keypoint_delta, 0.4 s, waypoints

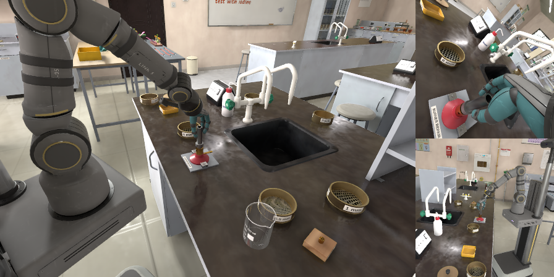R -22 380 666, -1 100 -1, 59 2 81, 29, tips 12 18 104, 20 60 105, 6 60 105. Camera 503, 1 52 85, 100 -2 0

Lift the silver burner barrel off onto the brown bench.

R501499500480500519519500486t500500500i500499500m500500500
